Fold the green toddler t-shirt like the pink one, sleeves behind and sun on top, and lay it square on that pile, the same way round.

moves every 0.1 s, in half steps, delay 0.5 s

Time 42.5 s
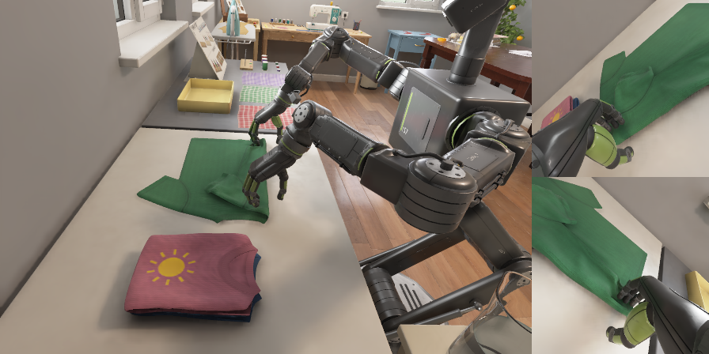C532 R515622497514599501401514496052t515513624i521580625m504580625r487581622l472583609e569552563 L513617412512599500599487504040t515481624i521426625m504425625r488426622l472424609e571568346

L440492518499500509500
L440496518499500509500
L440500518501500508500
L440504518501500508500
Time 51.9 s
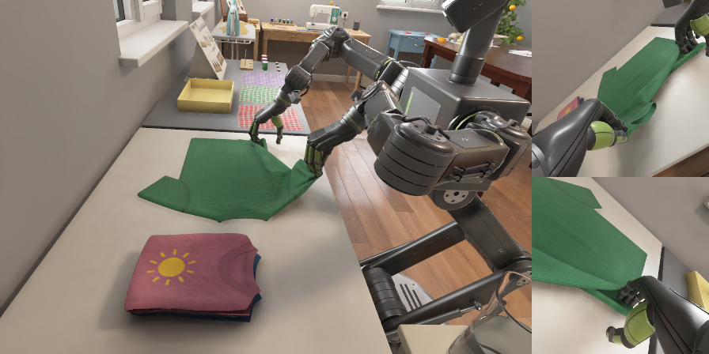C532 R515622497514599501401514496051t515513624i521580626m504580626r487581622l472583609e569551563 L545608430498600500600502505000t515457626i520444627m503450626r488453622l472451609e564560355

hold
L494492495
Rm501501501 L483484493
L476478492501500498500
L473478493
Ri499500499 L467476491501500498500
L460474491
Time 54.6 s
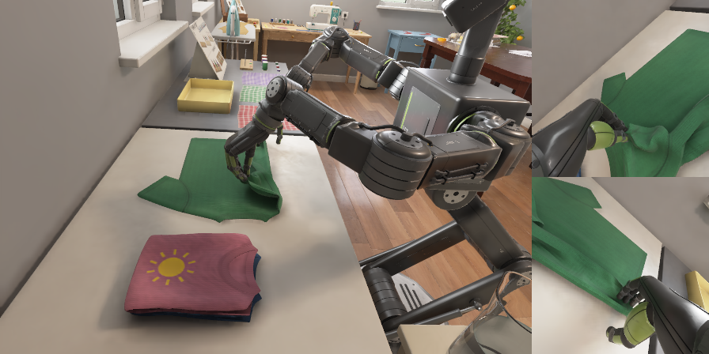C532 R515622497514599501401514496052t515513624i521580625m505581625r487581622l472583609e569551563 L497612423514599501599486504000t515457626i520444627m503450626r488453622l472451609e559565361

L496512499
Ri499500500
hold
hold
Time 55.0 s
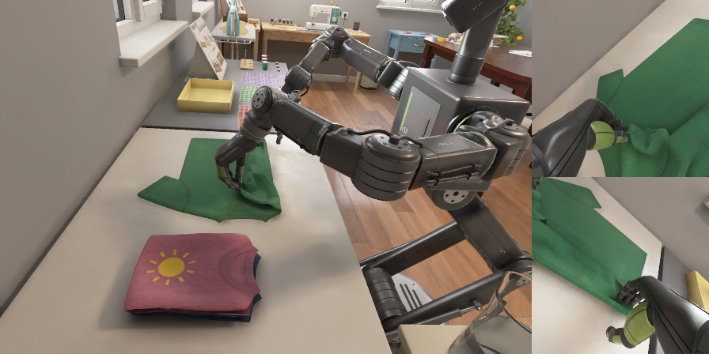C532 R515622497514599501401514496052t515513624i521580625m504581625r487581622l472583609e569551563 L493618423518598501598482504000t515457626i520444627m503450626r488453622l472451609e558568364

hold
L494502501
Ri501501500 L487504501501500498500
Rm501500500 L486506502
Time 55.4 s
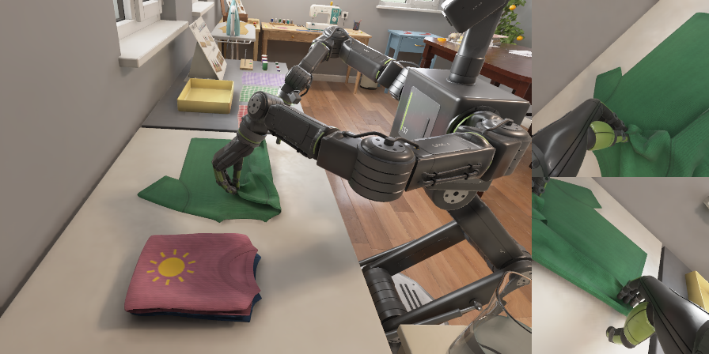C532 R515622497514599500401514496052t515513624i520580625m504580625r487581622l472583609e569551563 L493620423519598500598481504000t515457626i520444627m503450626r488453622l472451609e557569365

L486506502
hold
hold
hold
hold
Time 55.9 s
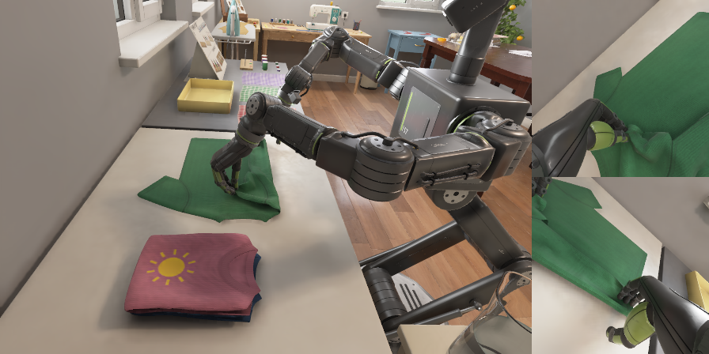C532 R515622497514599501401514496052t515513624i521580625m504580625r487581622l472583609e569551563 L491621423520598501598480504000t515457626i520444627m503450626r488453622l472451609e556570366

R501498498 L500496500502498501500t504465484
Rm499500500 L497496500500498503500t503475489i500515494m501504497r499496500l499496500
R501496498 L496496499499500504500t501497497i501501497m501492499r499490500l499489501
R501492498 L496496499499500504500t500511499i500490499m501488500r500482500l500483500
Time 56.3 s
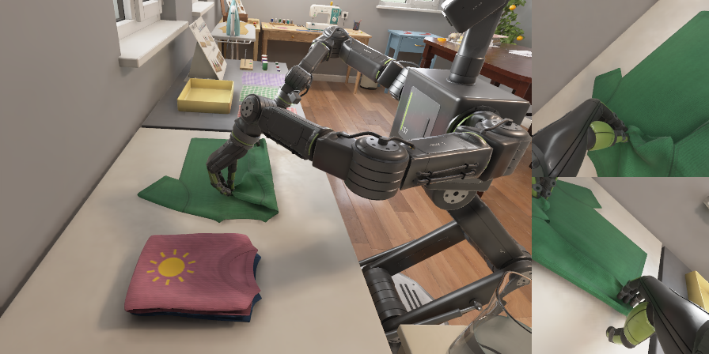C532 R515622497514599501401514496052t515513624i521580625m505580625r487581622l472583609e569551563 L489622423520598501598480504000t515457626i520444627m503450626r488453622l472451609e556570367

R501490498i499500500 L495494496501500506500t499517499i500487500m500484500r500487500l501486500
R503486500 L494492498501500508500t500518500i500489500r501492500l501493499
R500480503499500504500i500499500 L494490498500500510500t500509500i500496499m500494500r500495500l501495499
R498476506500500507500 L494488498499500512500i500500499r500496500
R495476511500500510500 L494482498499500512500i500501500
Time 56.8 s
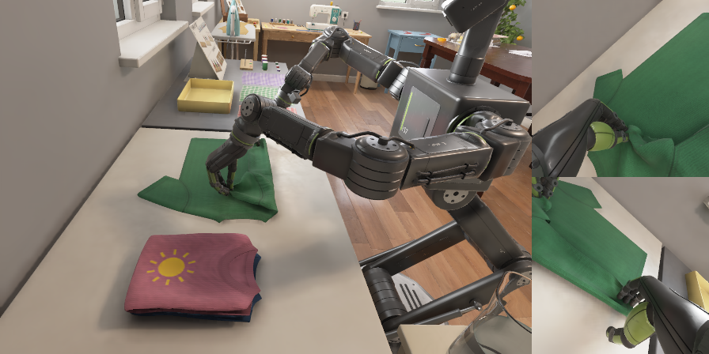C532 R515622497514599501401514496052t515513624i521581625m504580625r487581622l472583609e569551563 L488621424518598501598482504000t515457625i521443626m504446625r487446622l471444610e556570367

R492476514500500510500 L492478497500500510500t500499500
R488478516500500510500 L494474498500500510500
R487480518500500510500 L494470498500500510500
R489484519499500509500 L494470498499500509500
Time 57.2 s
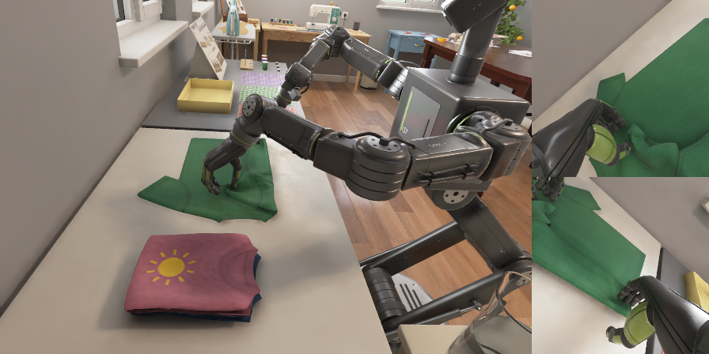C532 R514619498512599500401512496052t515513624i521580625m504580625r487581622l472583609e571550565 L486620423512599501599488505027t515474624i521432625m504433625r488434622l472432609e557570366

R491486516500500507500 L495474496500500507500
R496492509
R500496503500500503500 L501494498
hold
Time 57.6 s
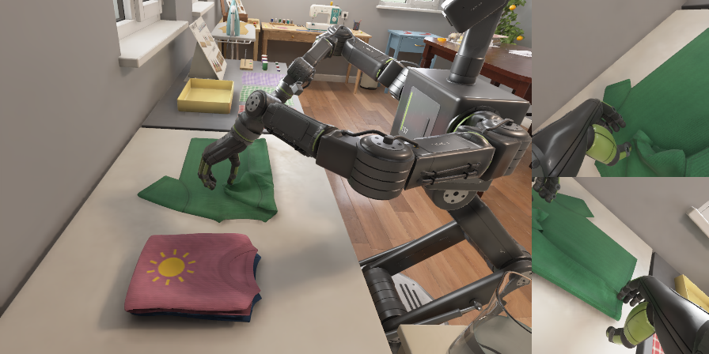C532 R512615501505600500400505496052t515513624i521580625m504580625r487581622l472583609e574550567 L484615423504600501600496505026t515474624i521433625m504433625r487432622l473431609e557568365

hold
hold
hold
R502498497
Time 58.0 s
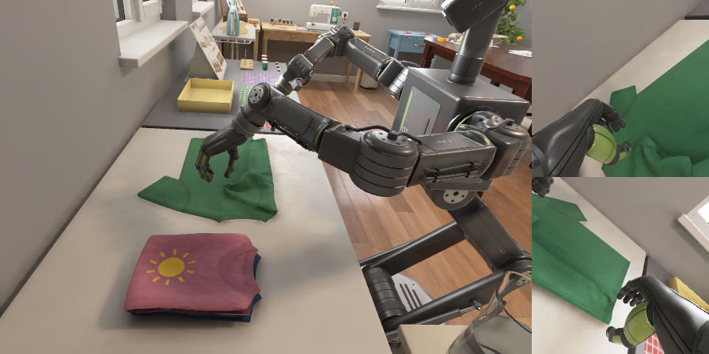C532 R510613504501600500400501496052t515513624i521580625m504580625r487581622l472583609e575551569 L483611423500600501600500505026t515474624i521433625m504433625r487432622l473431609e557567365

hold
R502498497
hold
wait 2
B504498500
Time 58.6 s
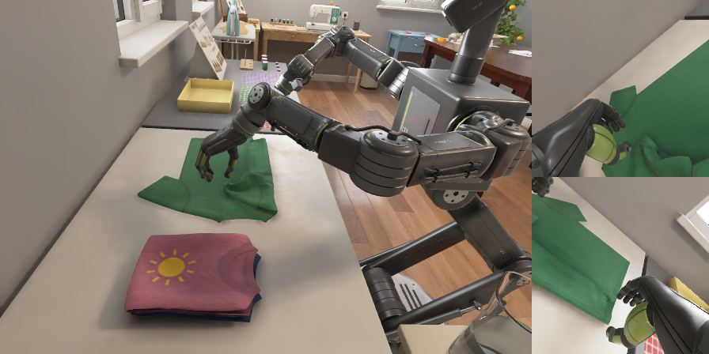C532 R510613503500600500400500496052t515513624i521580625m504580625r487581622l472583609e575551569 L483611423500600501600500505026t515474624i521433625m504433625r487432622l473431609e557567365

B514494500
B526489501
B531486501
B525488501
hold
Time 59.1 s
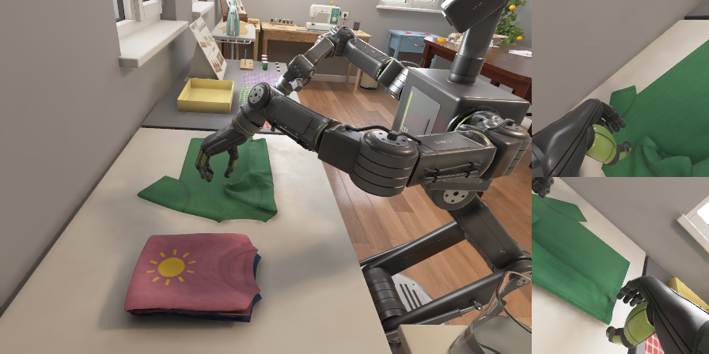C532 R510613503500600500400500496052t515513624i521580625m504580625r487581622l472583609e575551569 L483611423500600501600500505026t515474624i521433625m504433625r487432622l473431609e557567365

hold
hold
hold
hold
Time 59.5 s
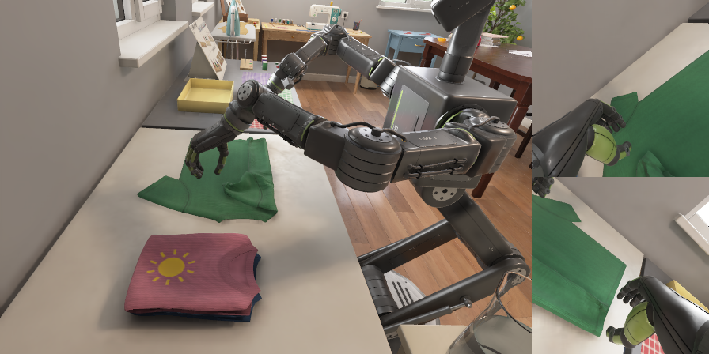C532 R499613507501600500400501495052t515513624i521580625m504580625r487581622l472583609e563551573 L472612427500600501600500505026t515474624i521433625m504433625r487432622l473431609e546567369

hold
hold
hold
hold
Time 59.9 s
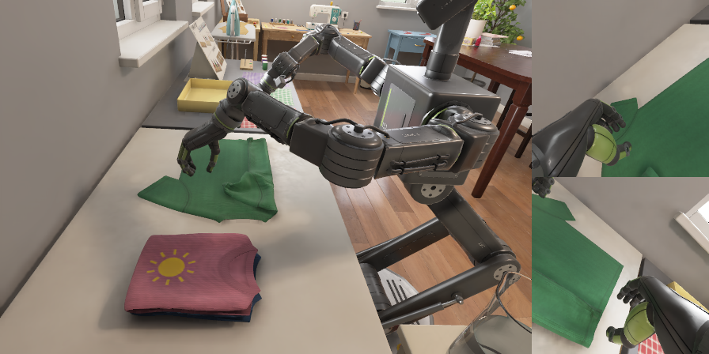C532 R499612507500600500400500495052t515513624i521580625m504580625r487581622l472583609e563551574 L472610427499600501600501505026t515474624i521433625m504433625r487432622l473431609e546566369

hold
R490498493t500507500i500493500m500493500r500493500l500494500 L493498493
R477498488t500512500i500488500m500488500r500488500l500489500 L482500487
R466498483t500512500i500488500m500488500r500488500l500489500 L476500482
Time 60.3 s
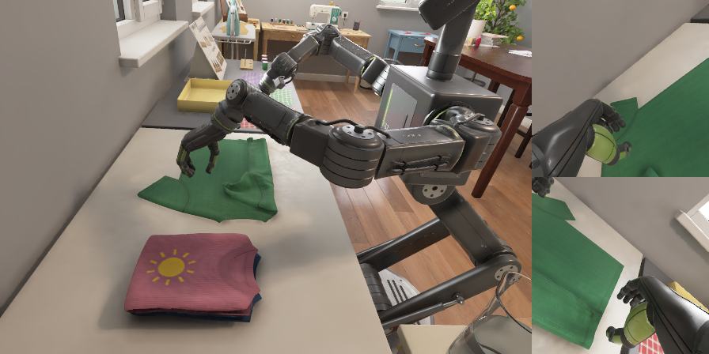C532 R497613508501600500400501495052t515513624i521580625m504580625r487581622l472583609e563551574 L471612427500600501600500505026t515474624i521433625m504433625r487432622l473431609e546567369

R461498479500500503500t500503500i500498500m500499500r500494500l500494500 L472500480499500502500
R455496477t501512497i500494498m501497499r500496500l500496500 L468500479
R449496478t500502500i500498500m500499500 L464500479500500503500
R442496481500500503500t501511497i500493499m500495499 L458502479
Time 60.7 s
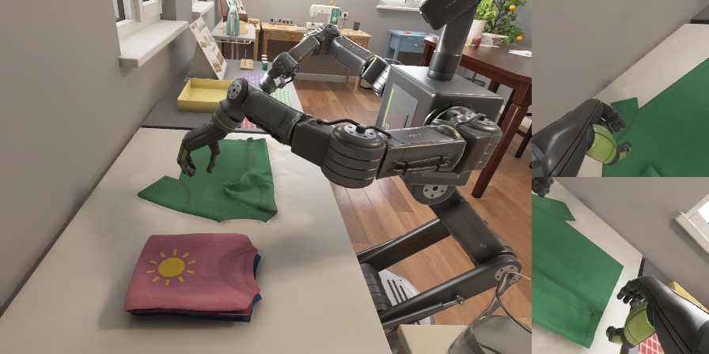C532 R496613507500600500400500495044t515517624i521576625m504576625r487577622l472579609e561551572 L470611426500600501600500505026t515474624i521433625m504433625r487432622l473431609e546567370

R440498481t499497501i500501501m500498501 L455502480500500503500
R439500485499500504500t500505499i500498500m500498500 L455504487
R439502488t499495502i500503501m500500501 L455506490
R443508491 L459510492498500503500
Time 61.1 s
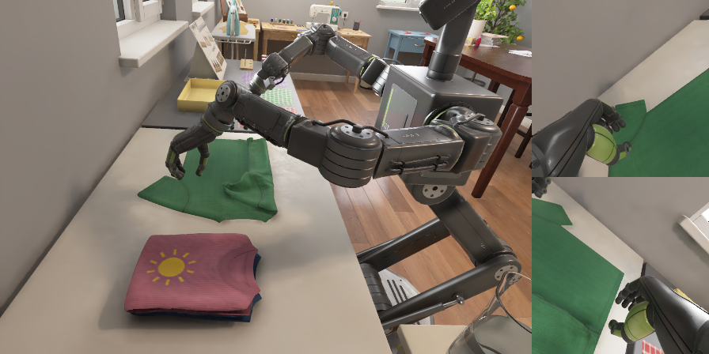C532 R487613503500600500400500495023t516529623i521566624m504569625r487568622l472570609e555550565 L463612422500600500600500505026t515474624i521433625m504433625r487432622l473431609e545567372

R444514492i500502500e472510460 L461512492
R450516494t500498500 L466516493500500503500
R456516496500500503500 L467514494
R465514497 L474512496
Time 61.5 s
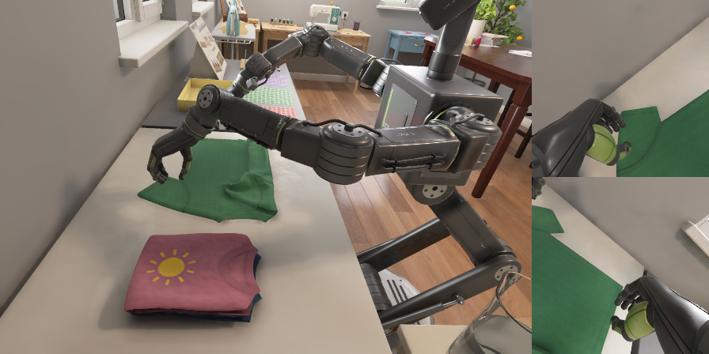C532 R473613499498600500400498495018t515532623i521564625m504566625r487567622l472569609e548552558 L453613419499600501600501505026t515474624i521433625m504433625r487432622l473431609e542569378

R474510498 L481510499
R487504501 L491504499
hold
R503496500
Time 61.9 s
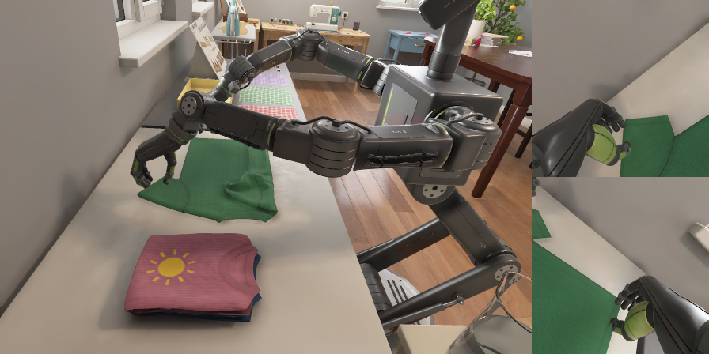C532 R461616498498600500400498495023t515528624i521566625m504566626r487567622l472569609e543555550 L444617417497600500600503505026t515474624i521433625m504433625r487432622l473431609e539571386

hold
L503498500499500502500
hold
hold
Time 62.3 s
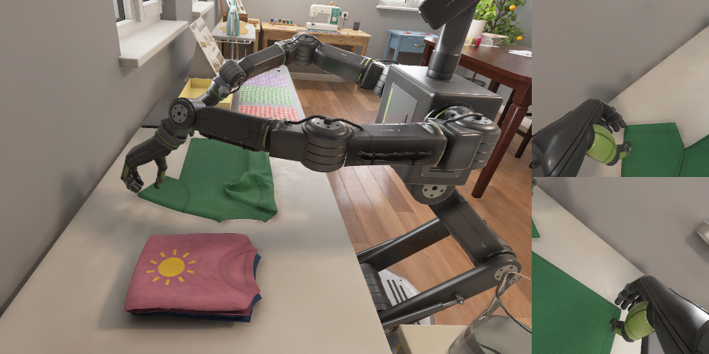C532 R456619497497600500400497495024t515527624i521566625m504566626r487567622l472569609e541557547 L440619417497600500600503505026t515474624i521433625m504433625r487432622l473431609e538572391

hold
hold
R500502500 L504502501
R499508502 L506508502
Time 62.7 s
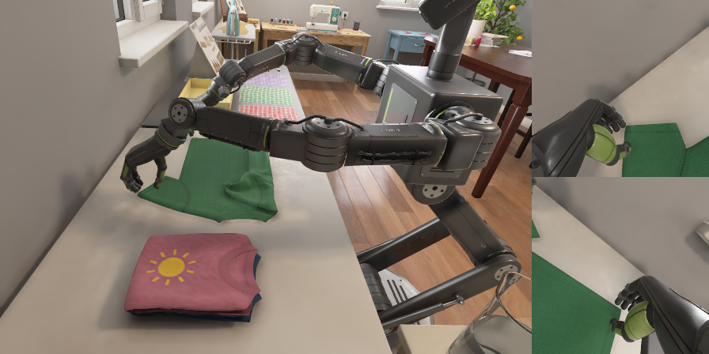C532 R456618497497600500400497495024t515527624i521566625m504566626r487567622l472569609e541557547 L440619417497600500600504505026t515474624i521433625m504433625r487432622l473431609e538572391

R499514502500502500500 L506514505
R499514502 L505514504
R499514502 L505514504
R500510503 L505510504
R502504501 L505506504
R502500501500500500500 L504500501
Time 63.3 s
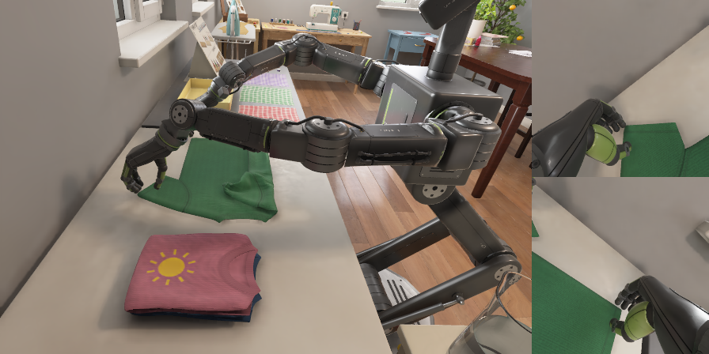C532 R456620498497600500400497495024t515527624i521566625m504566626r487567622l472569609e541558547 L440620417496600500600504505026t515474624i521433625m504433625r487432622l473431609e538573391

hold
hold
hold
R503498500 L503500500
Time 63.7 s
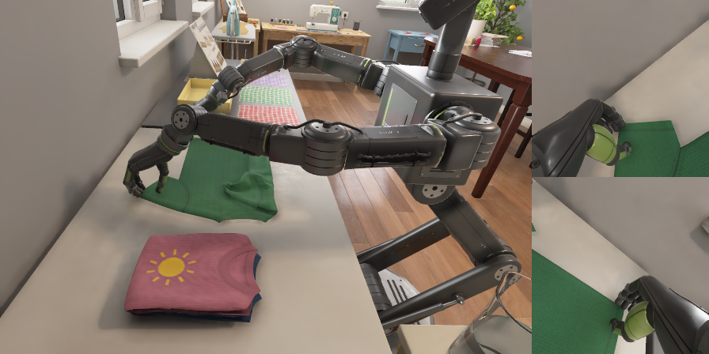C532 R455623498497600500400497496024t515527624i521566625m504566626r487567622l472569609e540559547 L441623418497600500600504505026t515474624i521433625m504433625r487432622l473431609e538574391

R503502500 L503502500
R503504500 L503504500
R501504498 L503504500
R501506498 L503504500
L503504500
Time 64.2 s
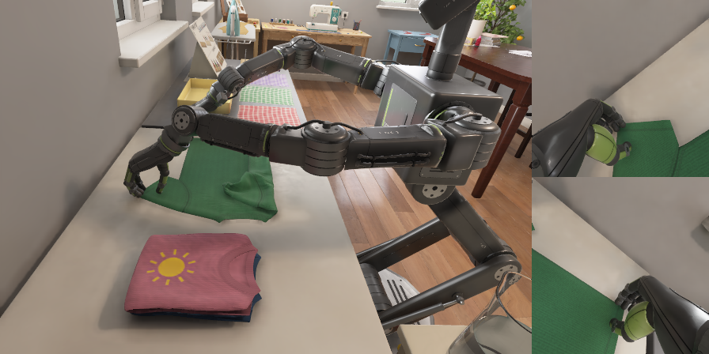C532 R455623498497600500400497496024t515527624i521566625m504566626r487567622l472569609e540559547 L441623418496600500600504505026t515474624i521433625m504433625r487432622l473431609e538574391

L501506498
hold
Rt501500500
hold
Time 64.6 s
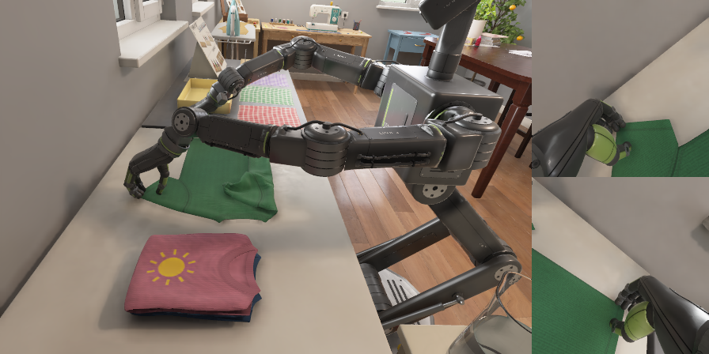C532 R455624498497600500400497496024t514527624i521566625m504566626r487567622l472569609e540560547 L441624418496600500600504505026t515473624i521433625m504432625r487432622l473431609e538575391

Lt500501500
hold
hold
Rt502500501
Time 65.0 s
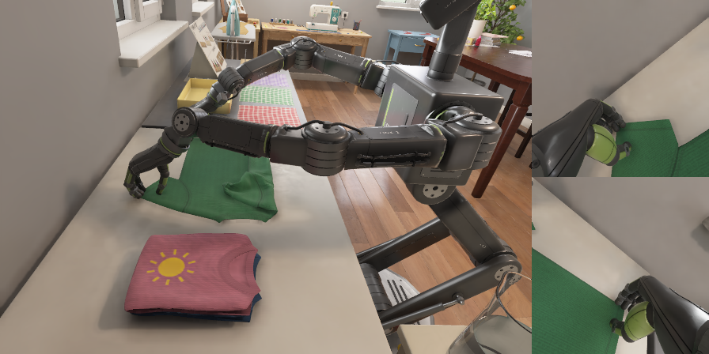C532 R455624498497600500400497496024t514527624i521566625m504566626r487567622l472569609e540560546 L441624418496600500600504505026t515474624i521433625m504433625r487432622l473431609e538575392

R504506501t501504500i500496500m500494499r500494500l500494500 L504506498t500496500i500505500m500505500r500505500l500505500
R506506499 L506506499
R507506500t501505500i500496500m500494500r500494500l500494500 L508504499i500505500m500505500r500505500
R507504500i500495500m500496500r500494500l501494500 L508506499t500496500i500505500m500505500r500505500l500504500
R507504500t501504500m500495500r500494500l501494500 L508506499i500505500m500505500r500505500l500504500
R507506500t500505500i500495500m500495500r500494500l500494500 L508506499t500497501i500505500m500505500r500505500l500504500
R507506500i500495500m500495500r500494500l500494500 L508506499t501497501i500506500m500505500r500505500l500504500
R507504500t500505500i500495500m500495500r500494500l500494500 L510506497t501496500i500506500m500505500r500505500l500504500
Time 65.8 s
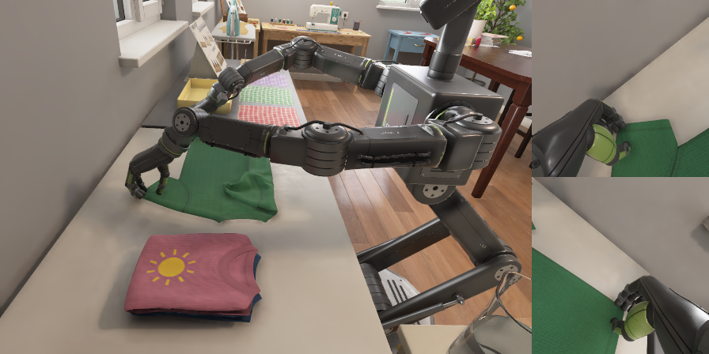C532 R456624498497600500400497496017t514530624i521563625m504561625r487561622l472563609e540560547 L441624418496600500600504505019t514471624i521437625m504437625r487436622l472435609e538575391

R507504500t501505500i500495500m500495500r500494499l500494500 L510506497t500495500i500506500m500506500r500506500l500504500
R507506500t501505500i500494500m500495500 L508506499t500495500i500507499m500506500r500506500l500504500
Rt501506500i500494500m500494500 Lt500495500i500507498m500506500r500506500l500504500
Rt500507499i500493498m500497499 L507506497501500498500t500494499m500505499l500505500
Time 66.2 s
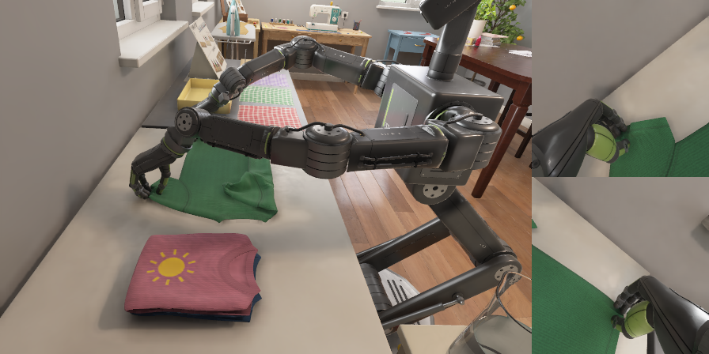C532 R457624498497600500400497496007t514534624i521558625m504555625r487554622l472556610e541559548 L442624419496600500600504505009t514467624i521442626m504443626r487443622l472440609e539575389

R504506501t501510497i499493498m501496498 Lt501493500l500505500
Rt502523492i498488496m501492496 Ll501504500
Rt504533485i498483492m501489494 Lt500492499m500501499
Rt504535484i498481492m501488494 L502506497t501491497i499504499m500504499
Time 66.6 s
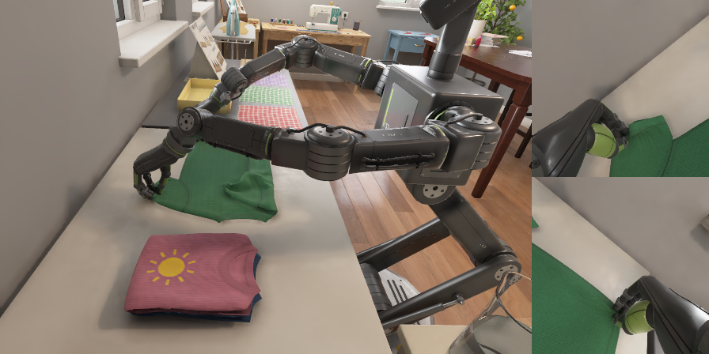C532 R458624498497600500400497496000t515537625i521553626m504551626r487547621l472549610e541559548 L443624419496600500600504504000t514462625i521449626m504450626r487450622l472445609e539575387

Lt502479492i498512496m501507497
Lt504468486i497518492m501510495
Lt505468485i498518491m501509495
Rt504534484
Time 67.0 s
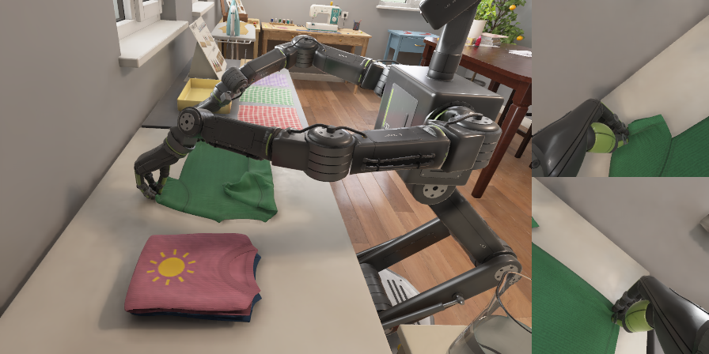C532 R458623498497600500400497496000t514537626i521551626m503551627r487547621l472549610e541559548 L444624419496600500600504504000t514460626i522450625m504451626r487453622l472450609e539575387

hold
hold
hold
hold
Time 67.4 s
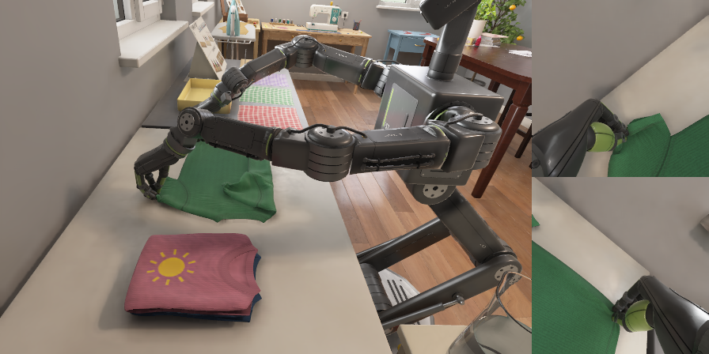C532 R458624498497600500400497496000t515538625i521551626m502547625r487547621l472549610e541559549 L444624419496600500600504504000t513454624i522451625m502453625r487453622l473451609e539575387

R503502500 L504496498499500502500
R503500500 L504488498
R503496500500500503500 L504480498
R506492499 L506472499500500503500
R507488500499500504500 L509468501499500504500
R506486499499498504500 L510468500499500504500
